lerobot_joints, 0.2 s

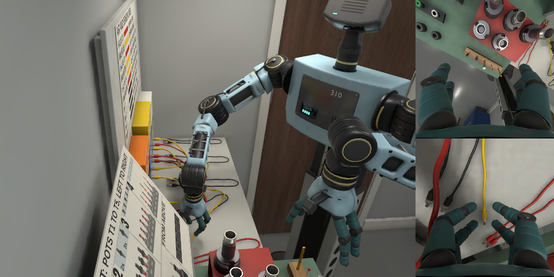R joints 54 26 -78 72 61 -78 -74, 498 -140 857, -3 -2 -100, -49 87 0, 26, tips 19 -21 131, 19 21 131, -19 20 131, -19 -21 131. L joints 80 56 -63 102 -91 109 -46, 471 271 1175, 0 0 -100, 0 -100 0, 112, tips 19 66 131, 19 -66 131, -19 -66 131, -19 66 131. Torso joints 824. Base. Camera 952 484 1646, -54 -68 -49, -80 60 5
{"right_j1.pos": 54.1, "right_j2.pos": 25.8, "right_j3.pos": -78.0, "right_j4.pos": 71.9, "right_j5.pos": 61.2, "right_j6.pos": -78.0, "right_j7.pos": -73.5, "right_grip.pos": 23, "right_thumb_x.pos": 18.8, "right_thumb_y.pos": -20.8, "right_thumb_z.pos": 130.7, "right_index_x.pos": 18.6, "right_index_y.pos": 21.1, "right_index_z.pos": 131.5, "right_middle_x.pos": -18.6, "right_middle_y.pos": 20.4, "right_middle_z.pos": 131.0, "right_ring_x.pos": -18.6, "right_ring_y.pos": -20.6, "right_ring_z.pos": 130.9, "left_j1.pos": 80.3, "left_j2.pos": 56.4, "left_j3.pos": -63.1, "left_j4.pos": 102.1, "left_j5.pos": -91.5, "left_j6.pos": 109.4, "left_j7.pos": -45.8, "left_grip.pos": 100, "left_thumb_x.pos": 18.6, "left_thumb_y.pos": 66.1, "left_thumb_z.pos": 131.0, "left_index_x.pos": 18.6, "left_index_y.pos": -66.1, "left_index_z.pos": 131.0, "left_middle_x.pos": -18.6, "left_middle_y.pos": -66.1, "left_middle_z.pos": 131.0, "left_ring_x.pos": -18.6, "left_ring_y.pos": 66.1, "left_ring_z.pos": 131.0, "t1.pos": 824.5, "forward.pos": 0.0, "left.pos": 0.0, "turn_left.pos": 0.0}

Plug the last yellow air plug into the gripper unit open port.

{"right_j1.pos": 52.7, "right_j2.pos": 23.7, "right_j3.pos": -78.5, "right_j4.pos": 67.1, "right_j5.pos": 60.5, "right_j6.pos": -75.2, "right_j7.pos": -75.3, "right_grip.pos": 23, "right_thumb_x.pos": 18.7, "right_thumb_y.pos": -21.6, "right_thumb_z.pos": 131.0, "right_index_x.pos": 18.6, "right_index_y.pos": 21.0, "right_index_z.pos": 131.5, "right_middle_x.pos": -18.6, "right_middle_y.pos": 20.3, "right_middle_z.pos": 131.1, "right_ring_x.pos": -18.6, "right_ring_y.pos": -20.8, "right_ring_z.pos": 130.9, "left_j1.pos": 80.3, "left_j2.pos": 56.4, "left_j3.pos": -63.1, "left_j4.pos": 102.1, "left_j5.pos": -91.5, "left_j6.pos": 109.4, "left_j7.pos": -45.8, "left_grip.pos": 100, "left_thumb_x.pos": 18.6, "left_thumb_y.pos": 66.1, "left_thumb_z.pos": 131.0, "left_index_x.pos": 18.6, "left_index_y.pos": -66.1, "left_index_z.pos": 131.0, "left_middle_x.pos": -18.6, "left_middle_y.pos": -66.1, "left_middle_z.pos": 131.0, "left_ring_x.pos": -18.6, "left_ring_y.pos": 66.2, "left_ring_z.pos": 131.0, "t1.pos": 824.4, "forward.pos": 0.1, "left.pos": 0.0, "turn_left.pos": 0.0}
